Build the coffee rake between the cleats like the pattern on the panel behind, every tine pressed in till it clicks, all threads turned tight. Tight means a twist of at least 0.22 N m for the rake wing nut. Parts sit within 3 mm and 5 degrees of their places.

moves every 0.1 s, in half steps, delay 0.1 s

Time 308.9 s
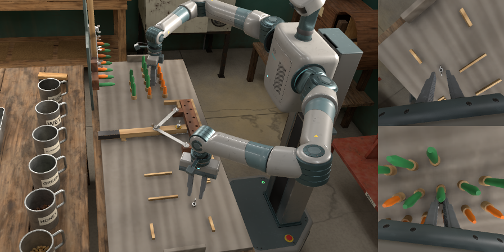C540 R478794685500600500513500599014e533713749 L530780493500600500404500526030e606697457

R502490500
R502452500
R503410496
R509392483500502500500
R519402463500506500500
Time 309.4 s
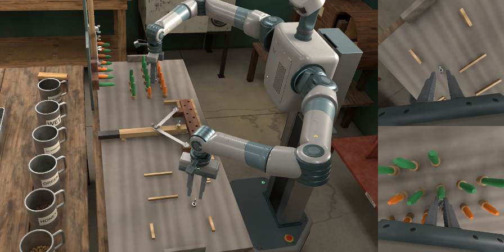C540 R478786684500600500513501599014e533709750 L530780493500600500404500527030e606697457

R532438432500512500500
R541468404500516500500e458484452
R551492383500518498500
R554500375500518500500
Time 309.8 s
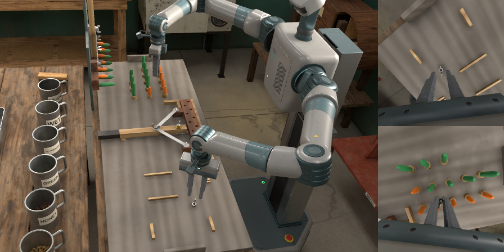C540 R483776673499600500519500598014e527705744 L530780493500600500404500526030e606697457

R555502372500518500500
R557504372500520500500
R557504372498520500500e443502407
R557504372498520500500 Le496498501
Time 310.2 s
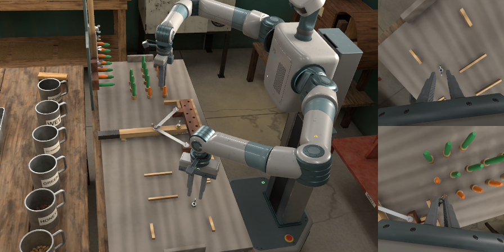C540 R492776651499600501530499595014e518706729 L530780493500600500404500527030e606697457

R557504372498520500500
R553504379498518500500
R539504415498514500500
hold
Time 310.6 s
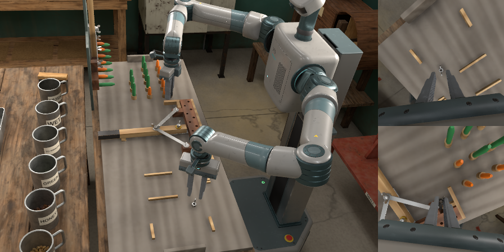C540 R501777629500600500541500591014e510706712 L530780493500600500404500527030e606697457

hold
hold
hold
hold
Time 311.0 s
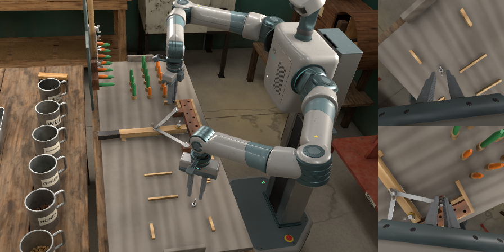C540 R503777626500600500543501590014e510706711 L530780493500600500404500527030e606696457

hold
R521514494
R539526488
R541534489
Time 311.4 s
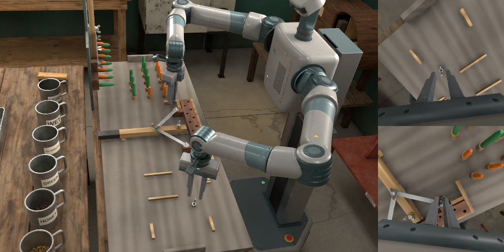C540 R504779626500600500543500590014e509708710 L530780493500600500404500526030e606697457

R526528492
R513524498
R504520501500506500500
R502516500500544500500 L502498502
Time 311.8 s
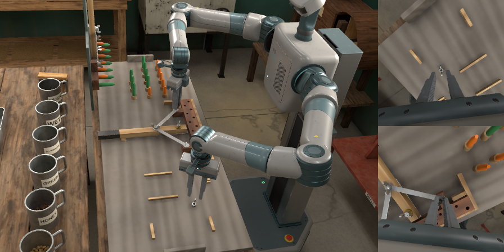C540 R509784624500600500543500590014e509711709 L530780493500600500404500527030e606697457

R502508502500590500500
R502502500500624500500
R502502500500638500500
R502502502500640500500e500508500
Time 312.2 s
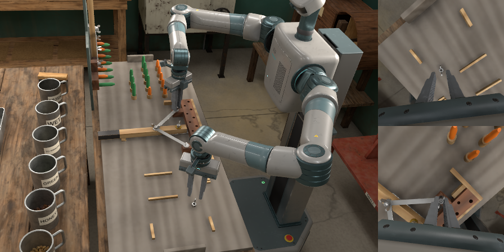C540 R508785624500600500581500559014e509713709 L530780493500600500404500527030e606697457

R502502502500640500500
R502502502500640500500
R502502502500634500500
R502502500500596500500
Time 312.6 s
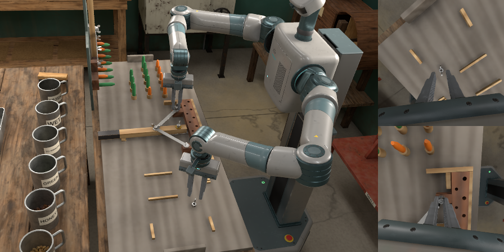C540 R508785624500600501598500482014e509714709 L530780493500600500404500527030e606697457

R502502500500552500500
hold
hold
hold
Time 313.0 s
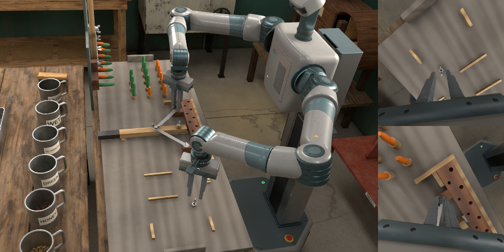C540 R508785624500600501587500451014e509715709 L530780493500600500404500527030e606697457

R504502501500500500522
hold
R502500502
hold
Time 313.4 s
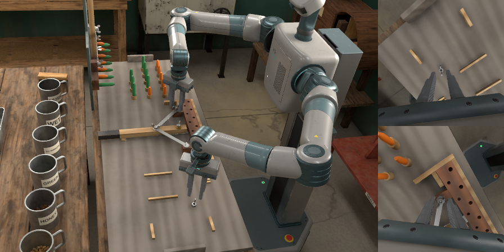C540 R509785624500600501587500451036e509715708 L530780493500600500404500526030e606697457

R502496502
R499488496
R500480490
R508480503500492500500
